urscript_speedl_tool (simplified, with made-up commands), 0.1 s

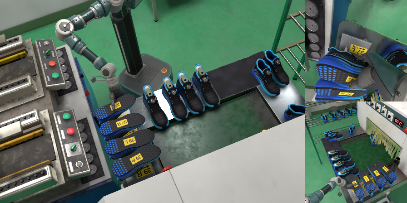R -380 1563 905, 10 27 -96, 15 95 28, 72, tips 16 5 126, 20 95 125, 4 88 127, -13 83 122, -27 83 110. Base. Camera 1711, -10 85 51, 99 11 0

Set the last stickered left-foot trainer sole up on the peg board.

speedl(in_tool([0.000, 0.000, 0.000, 0.00, 0.00, 0.00]), a=5)
rq_move(59)
set_thumb([0.000, 0.000, 0.000])
set_index([0.001, 0.010, -0.001])
set_middle([0.001, 0.010, -0.006])
set_ring([0.000, 0.000, 0.000])
set_little([0.001, 0.020, 0.000])
set_base([0.000, 0.000, 0.00])
